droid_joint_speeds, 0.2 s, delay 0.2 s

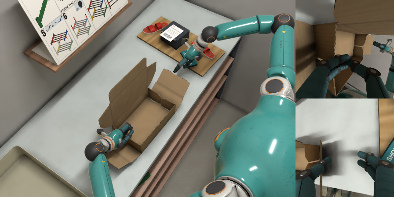R joints 87 99 -70 114 -81 48 -48, 517 -311 95, 37 31 -88, -4 -94 -35, 62, tips 0 -40 145, 12 39 146, -12 39 147. L joints 68 64 -43 93 -57 61 -66, 520 111 82, -3 -83 -56, -3 -56 83, 0, tips 0 10 144, 12 3 143, -12 1 143. Torso joints 409. Base. Camera 121 565 1195, 32 -47 -82, -83 -56 0

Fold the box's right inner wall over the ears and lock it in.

[0.00, -0.02, 0.00, -0.01, -0.01, 0.00, 0.00, 0.50, 0.000, 0.000, 0.000, 0.000, 0.000, 0.000, 0.000, 0.000, 0.000, 0.00, 0.00, 0.00, 0.00, 0.00, 0.00, 0.00, 1.00, 0.000, 0.000, 0.000, 0.000, 0.000, 0.000, 0.000, 0.000, 0.000, 0.000, 0.000, 0.000, 0.00]
